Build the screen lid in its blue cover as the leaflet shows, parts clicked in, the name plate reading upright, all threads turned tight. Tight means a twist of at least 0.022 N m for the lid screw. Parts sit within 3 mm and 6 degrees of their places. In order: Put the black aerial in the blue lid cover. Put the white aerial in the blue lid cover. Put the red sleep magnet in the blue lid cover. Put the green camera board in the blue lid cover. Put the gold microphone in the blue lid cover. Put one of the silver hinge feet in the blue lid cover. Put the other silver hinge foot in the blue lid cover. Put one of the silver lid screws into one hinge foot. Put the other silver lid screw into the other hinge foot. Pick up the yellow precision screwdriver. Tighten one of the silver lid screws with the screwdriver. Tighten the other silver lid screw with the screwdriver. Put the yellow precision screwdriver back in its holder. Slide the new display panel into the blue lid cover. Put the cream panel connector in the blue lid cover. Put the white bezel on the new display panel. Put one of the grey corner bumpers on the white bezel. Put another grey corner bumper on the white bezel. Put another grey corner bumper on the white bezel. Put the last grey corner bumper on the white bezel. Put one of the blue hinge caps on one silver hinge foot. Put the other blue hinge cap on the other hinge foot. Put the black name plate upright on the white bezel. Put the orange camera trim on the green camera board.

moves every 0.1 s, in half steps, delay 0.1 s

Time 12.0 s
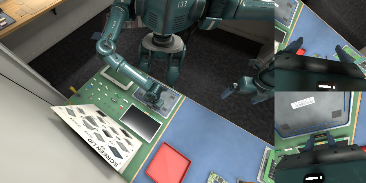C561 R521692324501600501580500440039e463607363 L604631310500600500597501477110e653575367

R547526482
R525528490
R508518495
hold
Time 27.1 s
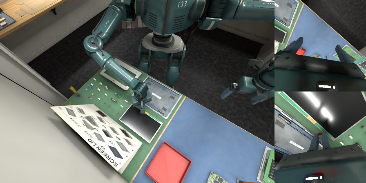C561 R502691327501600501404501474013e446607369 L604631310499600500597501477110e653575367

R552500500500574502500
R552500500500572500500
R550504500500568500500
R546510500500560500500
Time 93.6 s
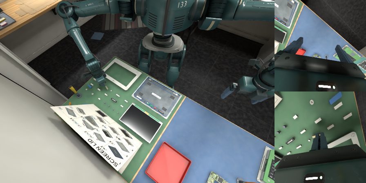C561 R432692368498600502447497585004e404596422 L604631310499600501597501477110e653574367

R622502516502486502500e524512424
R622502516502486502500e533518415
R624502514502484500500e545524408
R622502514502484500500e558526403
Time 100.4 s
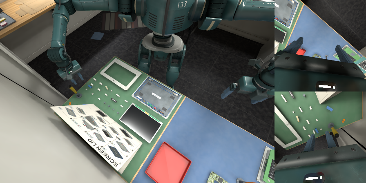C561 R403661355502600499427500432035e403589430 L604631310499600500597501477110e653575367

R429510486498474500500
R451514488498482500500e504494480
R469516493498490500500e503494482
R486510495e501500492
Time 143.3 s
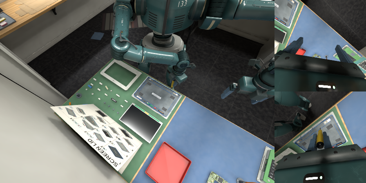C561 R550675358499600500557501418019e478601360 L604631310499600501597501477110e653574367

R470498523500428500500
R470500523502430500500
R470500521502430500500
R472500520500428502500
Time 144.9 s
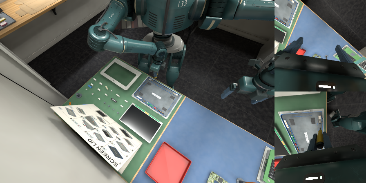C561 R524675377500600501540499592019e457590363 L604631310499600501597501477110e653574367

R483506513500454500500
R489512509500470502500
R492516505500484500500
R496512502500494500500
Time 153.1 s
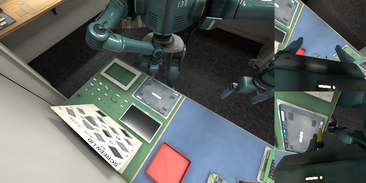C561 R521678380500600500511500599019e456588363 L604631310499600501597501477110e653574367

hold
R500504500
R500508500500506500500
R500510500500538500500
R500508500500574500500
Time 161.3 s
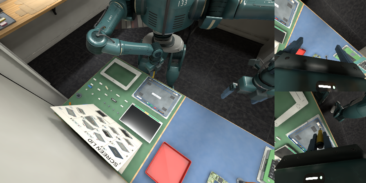C561 R521679380499600500584500554019e452596365 L604631310499600501597501477110e653574367

R500504500500596500500
R502504500500596500500
R500504500500576498500
R500504500500550498500
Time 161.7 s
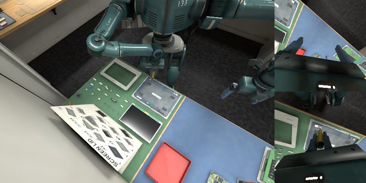C561 R521679380499600500599501488019e450603366 L604631310499600501597501477110e653574367

R500504500500536498500
R500504500500532500500
R500504500500532500500
R500504500500532500500
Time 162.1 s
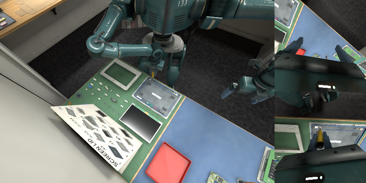C561 R521679380499600500593501462019e449606367 L604631310499600501597501477110e653574367

R498504502500534498500
R498504500502554498500
R498504500502578500500
R498504500500592500500
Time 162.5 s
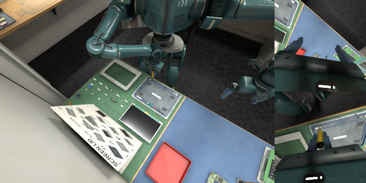C561 R521679380500600501574500433019e448608368 L604631310499600501597501477110e653574367

R498506500500596500500
R500506498502598500500
R500504498502598500500
R500504500500594500500
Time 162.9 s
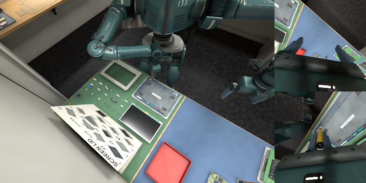C561 R521679380500600501513501401019e446615371 L604631310499600500597501477110e653574367

R500504500498572500500
R502504500500548500500
R502504500500536500500
R502504502500532500500
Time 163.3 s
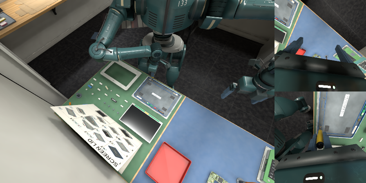C561 R521679380500600501466501406019e446621374 L604631310499600501597501477110e653574367

R500504502500532498500
R500504502500532498500
R502504502500534498500
R500504502502554500500
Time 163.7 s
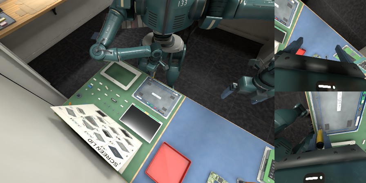C561 R521679380500600500445500417019e446623375 L604631310499600501597501477110e653574367

R500504502502580500500
R498504502500594498500
R498506500500596498500
R498504500502596500500
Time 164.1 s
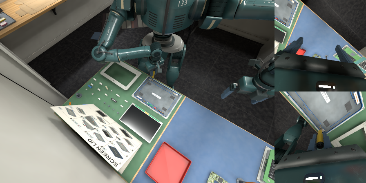C561 R521679380500600500408500461019e446629378 L604631310499600501597501477110e653574367

R500504498502596500500
R500504498502596500500
R500506498500596500500
R500504500500598500500
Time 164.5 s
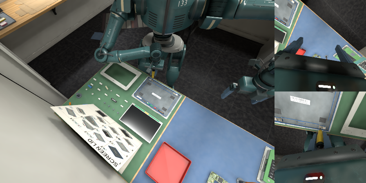C561 R521679380501600501405500530019e446637383 L604631310499600501597501477110e653574367

R500504500500596500500
R500504500500596500500
R500504500500578500500
R500504500500542500500
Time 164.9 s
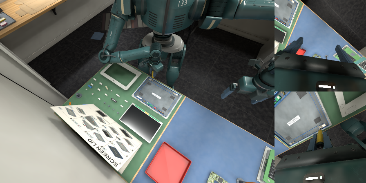C561 R521679380500600500446500584019e449644389 L604631310499600501597501477110e653574367

hold
hold
R500496500
R500492500500492500500e492478481
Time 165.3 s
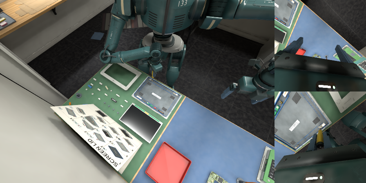C561 R521679380500600500456500590019e450646391 L604631310499600501597501477110e653574367

R500492500500452500500e478434448
R500498500500408500500e474406430
R500500500502386500500
R498500500502382500500
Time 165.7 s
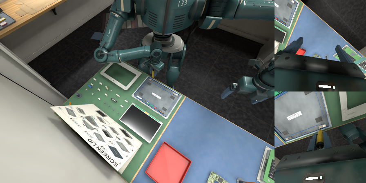C561 R521678380500600500428500569019e447635382 L604631310500600501597501477110e653574367

R500498500500382500500e496452474
R500498500500384500500
R500500500500382500500
R498500500500382500500
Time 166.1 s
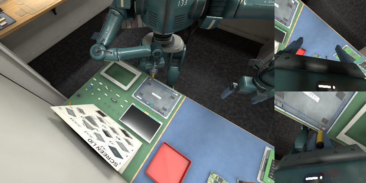C561 R521678380500600501403500478019e446624375 L604631310500600501597501477110e653573367

R498500500500382500500e501472486
R500500500500382500500
R500500500500382500500
R500498500500384500500
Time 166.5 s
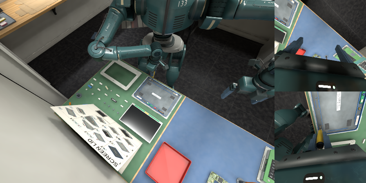C561 R521678380500600500446500416019e446617372 L604631310500600501597501477110e653574367

R500498500502382500500
R500500500502382500500
R500500500500384500500
R500500500500382500500
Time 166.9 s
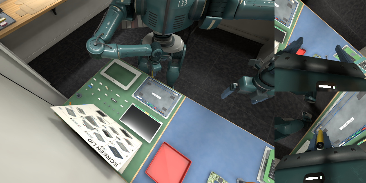C561 R521678380500600501540501408019e447609369 L604631310499600501597501477110e653574367

R500500500500382500500
R500500498500382500500
R500498498500382500500
R500498500500382500500e515462491
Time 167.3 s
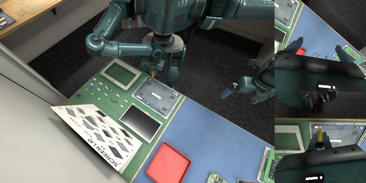C561 R521678380500600500592500462019e449602366 L604631310499600501597501477110e653574367

R500500500500382500500
R500500500500382500500
R500500500500382500500
R500500500500382500500
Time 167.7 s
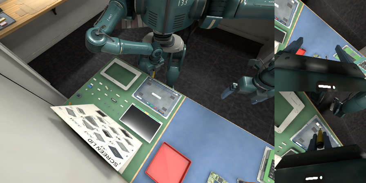C561 R520678380500600500588500547019e452594365 L604631310500600501597501477110e653573367

R502500500500382500500
R502498500500388500500
R500498500500432500500
R498500500500476500500
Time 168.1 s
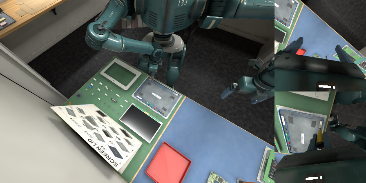C561 R521678380500600501515499599019e456588363 L604631310499600501597501477110e653573367

R500500500500496500500
hold
hold
R500504500
R500508500500506500500
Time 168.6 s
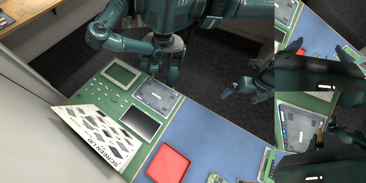C561 R521678380500600501511499599019e456587363 L604631310499600501597501477110e653573367

R500510500500540500500
R500508500500576500500
R500508500500592500500
R500508500500594500500
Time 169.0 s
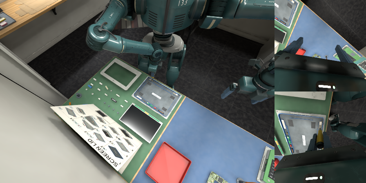C561 R521679380500600500539500592019e455590363 L604631310499600500597501477110e653573367

R500506500500596500500
R498506500500596500500
R498504500500596498500
R500504500500596498500
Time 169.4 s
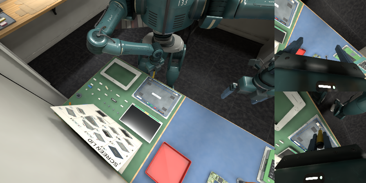C561 R521679380499600500589501545019e453597365 L604631310499600501597501477110e653573367

R500504500502596500500
R500504502502596500500
R498504502500596498500
R498504502500596498500
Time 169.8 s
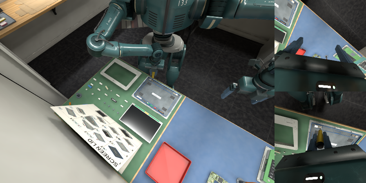C561 R521679380499600501597501476019e450603366 L604631310499600501597501477110e653573367

R498506502502596500500
R498506502502596500500
R498504502500596500500
R500504500500596500500
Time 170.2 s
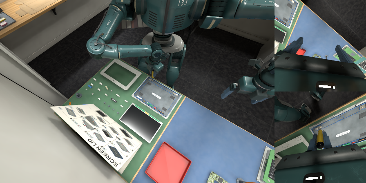C561 R521679380500600500558500419019e447610369 L604631310499600501597501477110e653573367

R500506500502596500500
R502506500502596500500
R502504500500596498500
R502504502500596498500
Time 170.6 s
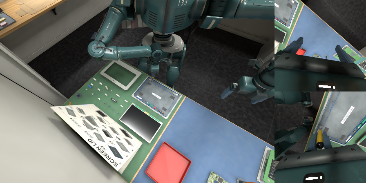C561 R521679380500600501500501400019e446617372 L604631310499600501597501477110e653573367

R502504504500596498500
R500506504500596500500
R498504502500596500500
R498504500500596498500
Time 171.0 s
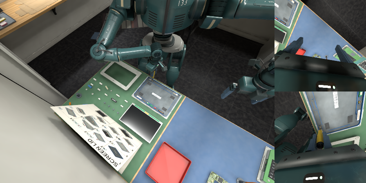C561 R521679380500600500428500430019e446625376 L604631310499600501597501477110e653573367

R498504500502596498500
R498506500502596500500
R500506498500596502500
R500506498500596502500
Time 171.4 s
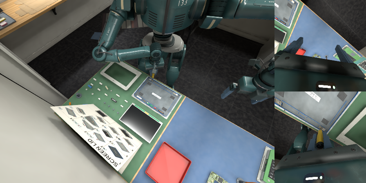C561 R521679380501600500400501494019e446633381 L604631310499600501597501477110e653573367

R500504498500596500500
R500504500500596500500
R500504500500596500500
R500506500500594500500
